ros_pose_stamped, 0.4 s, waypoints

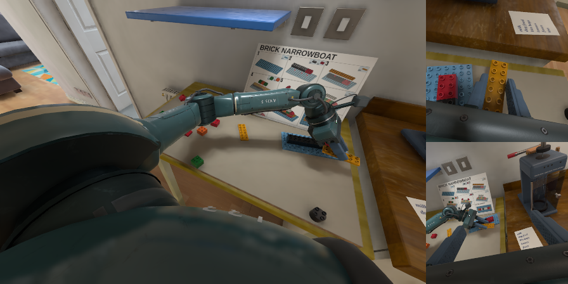R 346 -274 388, 87 33 -38, 34 -94 -5, 110. L 553 -64 89, 9 -75 -66, -99 -13 1, 30. Base. Head 41 47. Camera 89 53 424, 51 45 -73, 66 -75 0
right_pose: {position: {x: 0.3463, y: -0.2737, z: 0.3875}, orientation: {x: -0.819, y: -0.128, z: -0.547, w: 0.116}}
right_gripper: {position: 0.1100}
left_pose: {position: {x: 0.5530, y: -0.0636, z: 0.0886}, orientation: {x: 0.685, y: -0.599, z: 0.310, w: 0.275}}
left_gripper: {position: 0.0304}
base: {forward: 0.0000, left: 0.0000, turn_left: 0.000}
head: {pan: 0.719, tilt: 0.818}

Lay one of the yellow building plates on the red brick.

left_pose: {position: {x: 0.6227, y: -0.0412, z: 0.0827}, orientation: {x: 0.758, y: -0.504, z: 0.343, w: 0.231}}
left_gripper: {position: 0.0000}
base: {forward: -0.0001, left: 0.0001, turn_left: 0.000}
head: {pan: 0.716, tilt: 0.818}
